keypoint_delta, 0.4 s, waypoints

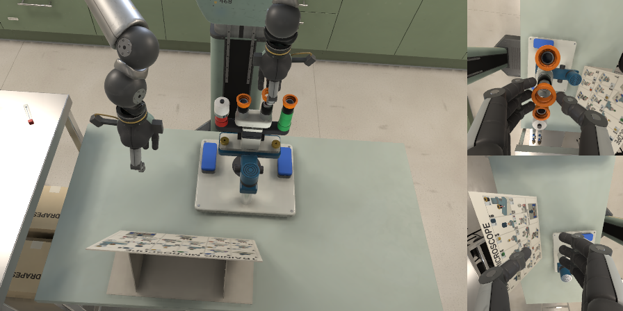R -177 794 505, 0 100 -1, 4 1 100, 45, tips 0 -32 145, 23 31 146, 0 31 146, -23 31 147. L 133 778 700, 1 100 0, -2 0 -100, 37, tips 0 26 144, 23 -23 146, 0 -28 147, -23 -23 146. Base. Camera 1182, 4 84 54, 100 -5 0

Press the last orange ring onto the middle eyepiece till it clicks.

R500500499500500496500500505t500500500i500499500m500501500r500500500 L500512500499500517500499487t500497499i500500500m500506499r500500500 B500500500
